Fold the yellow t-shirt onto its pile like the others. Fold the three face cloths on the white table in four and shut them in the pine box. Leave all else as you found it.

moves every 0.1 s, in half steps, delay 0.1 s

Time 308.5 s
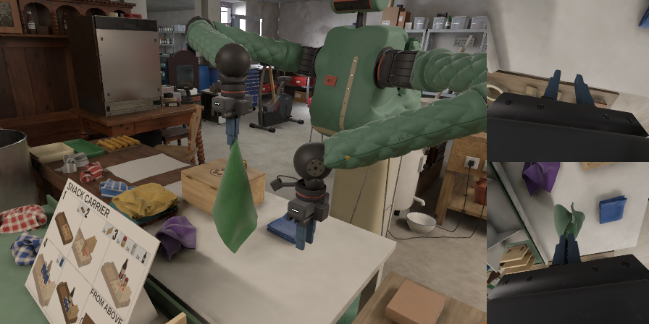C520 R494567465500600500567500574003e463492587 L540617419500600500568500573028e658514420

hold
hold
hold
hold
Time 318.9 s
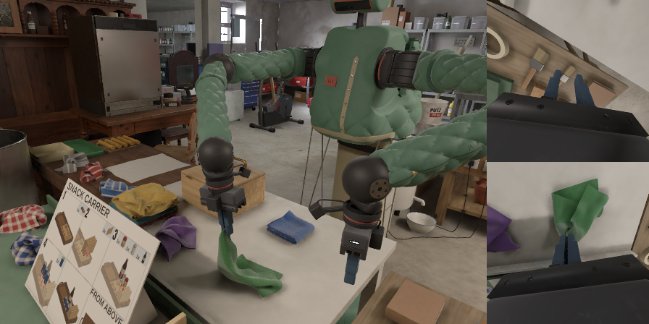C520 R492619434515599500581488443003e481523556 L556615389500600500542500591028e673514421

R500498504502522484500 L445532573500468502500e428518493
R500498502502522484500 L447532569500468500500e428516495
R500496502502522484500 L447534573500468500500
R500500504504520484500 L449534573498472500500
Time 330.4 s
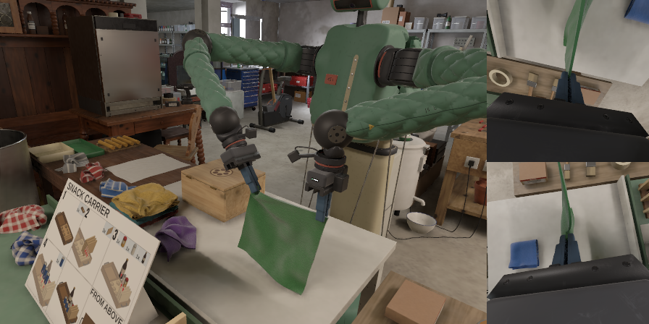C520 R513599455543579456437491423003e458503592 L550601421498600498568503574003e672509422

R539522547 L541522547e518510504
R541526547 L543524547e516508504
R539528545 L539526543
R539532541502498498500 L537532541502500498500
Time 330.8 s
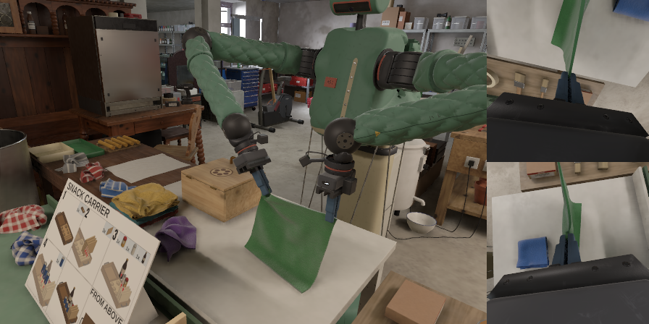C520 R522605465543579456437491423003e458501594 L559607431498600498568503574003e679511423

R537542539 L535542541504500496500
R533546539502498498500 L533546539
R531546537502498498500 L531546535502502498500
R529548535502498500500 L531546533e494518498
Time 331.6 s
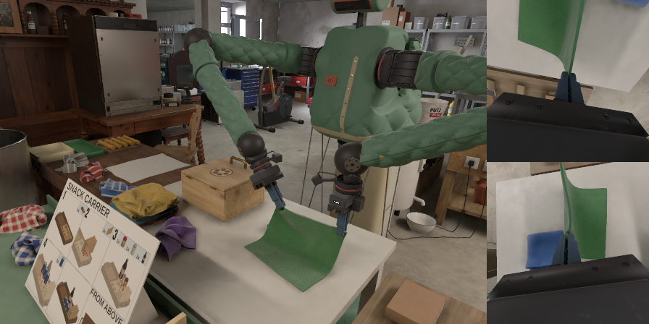C520 R534623478545579459439494421003e460502589 L571625444500600500568500573003e685518423

hold
hold
L500496502
hold
R502498500 L498498500
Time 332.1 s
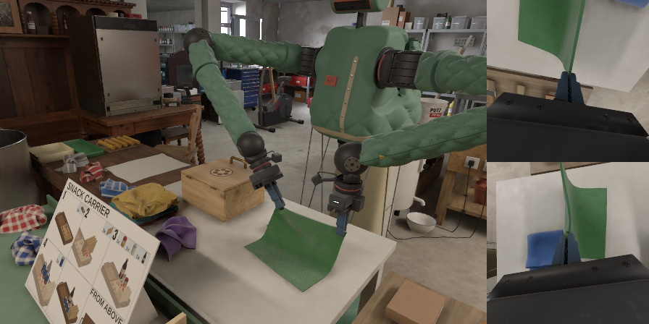C520 R533623478545579459439494421003e459502589 L570624444500600500568500573003e685518423

hold
hold
R500496504
hold
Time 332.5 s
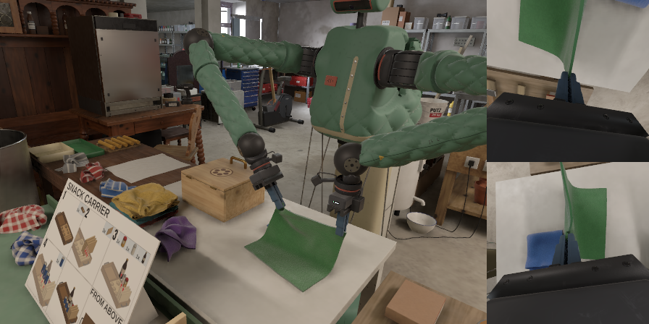C520 R533623478545579459439494421003e460502589 L570625444500600500568500573003e684518423

R494502502502498502500 L492500496504504496500
R484510498506492504500 L474508483510510490500
R476516494510488504500 L459514471514514484500
R472518495512488506500 L455516469516516482500
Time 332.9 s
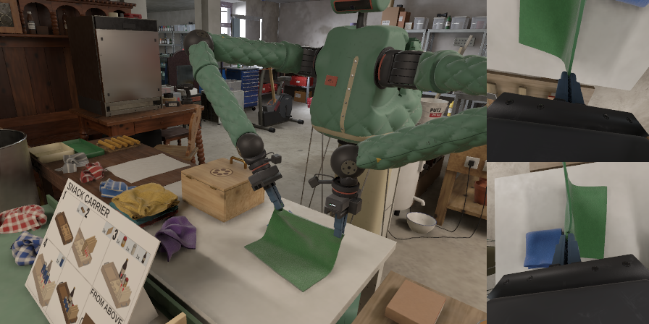C520 R532624477545581462441495419003e459505590 L568626442503600504571495571003e679518422

R472520493514488504500 L457518471516516484500e408508490
R474522491514488500500e502572488 L461520473514512484500e406510494
R470528489512488496500 L464524477514506484500e402518496
R466532487512488490500 L466530481514502482500
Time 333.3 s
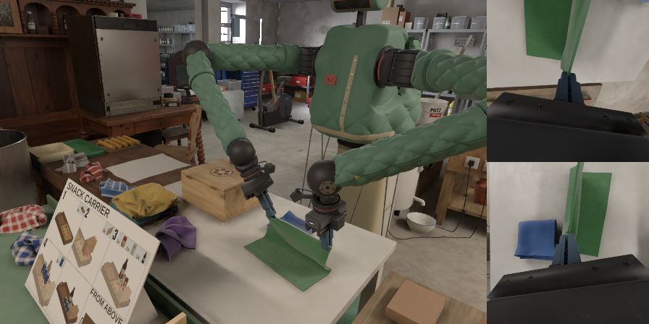C520 R525629475547585475449503414003e458515589 L558631435518597515576477561003e662519420

R464534483514490486500 L464532481514500480500
R466540485514492484500 L466538483514500480500
R468542485514496484500 L468540485514500482500
R470542487514500482500 L470540487514500482500
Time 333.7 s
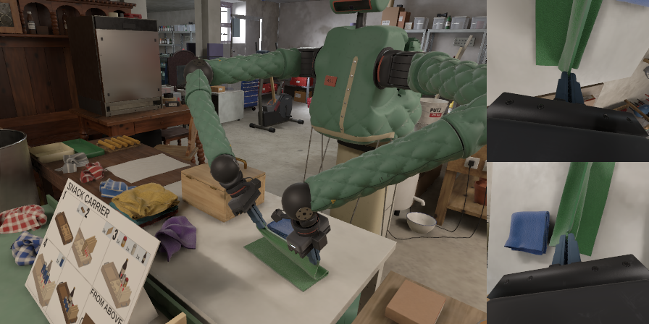C520 R518638471557581487457516411003e459533588 L550639430531592525572460557003e644525421

R472542489514502480500 L474542489514500482500e400552520
R474544489516506480500 L474546489512500484500e400556524
R480534492512506486500 L480534490508500490500e424548522
hold
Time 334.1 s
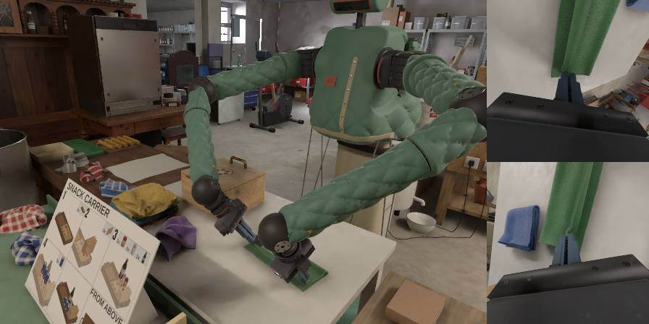C520 R511648467569573495459532415003e464549584 L543649427543583535565444552003e626534424

R500498502 L502498502
R502496504500500500500 L504496504498500500500
hold
hold
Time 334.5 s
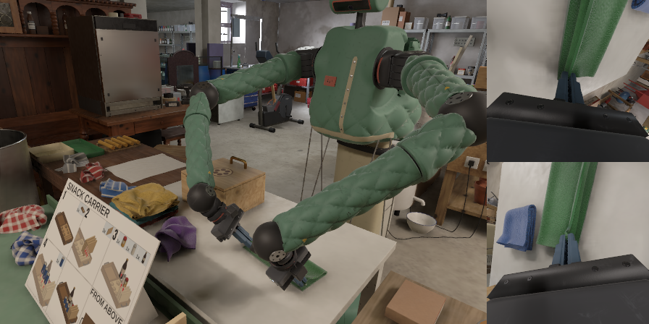C520 R510650467570571495459535416003e465551583 L542651426544582536564443551003e624535425

hold
hold
R500498502 L500496500
hold
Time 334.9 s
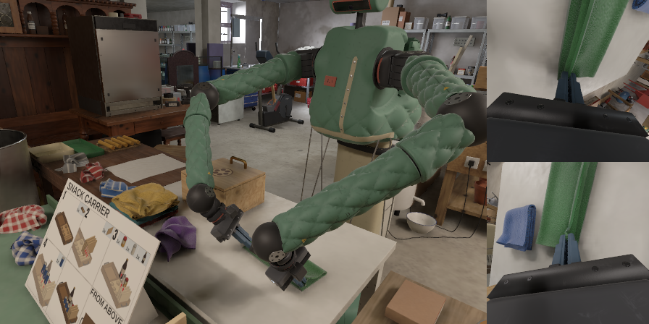C520 R510650467571570495459535416003e466552583 L542651426545582536564443551003e624536425

hold
L502498502
hold
R498498502500500500515 L502496502500500500515
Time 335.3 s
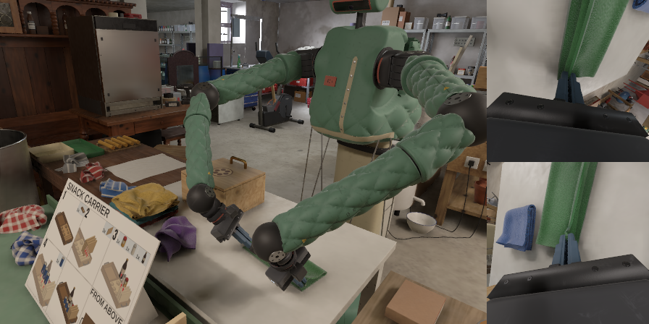C520 R510650467571571495459535416003e466552583 L542651426545582536564443551003e624536425

R498496502 L500494502
R498494504
L498494502
hold
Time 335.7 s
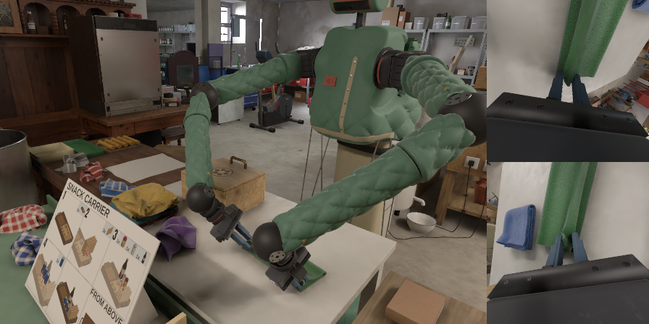C520 R510650467571570495459535416018e466552583 L542651426545582536564443551018e624536425

hold
hold
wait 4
R502494504 L502496504
hold
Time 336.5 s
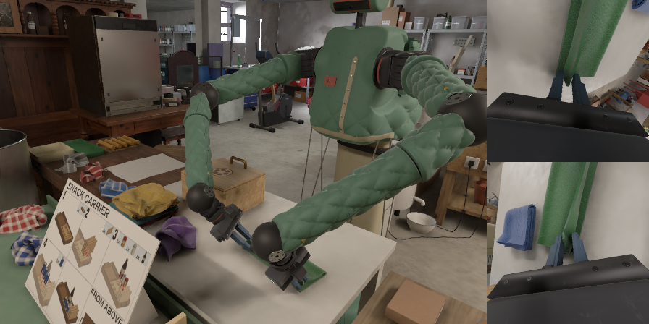C520 R510650467571571495459535416018e466552583 L542651426545582536564443551018e623536425

L502494504
hold
hold
hold
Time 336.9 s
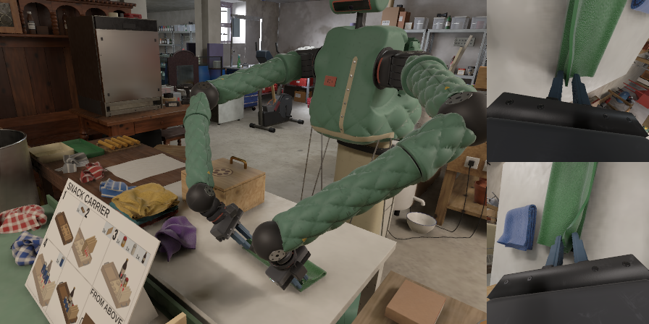C520 R510650467571571495459535416018e465551583 L542651426545582536564443551018e624535425

hold
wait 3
R488486504 L494484496
R476474504 L486470490
R470466505 L482462488
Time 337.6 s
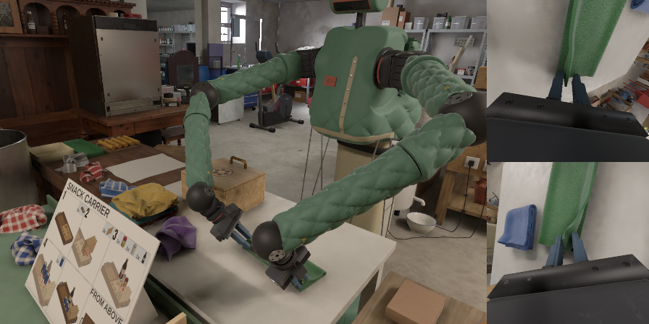C520 R509649467571571495459535416018e465551583 L542650425545582536564443551018e624535425

R476470504 L484466490
R486482504 L490478494
L498490500
hold
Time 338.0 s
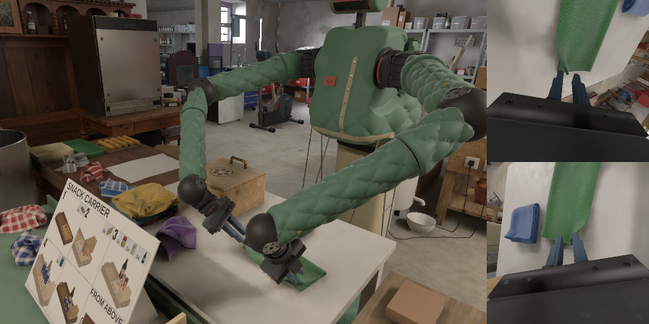C520 R504644467571571495459535416018e463548585 L538644423544582536564443551018e622533425

R500496502
hold
R498494504500500502510 L502494504498498500520
R490486504496492508500 L504490504492488500500e490502502
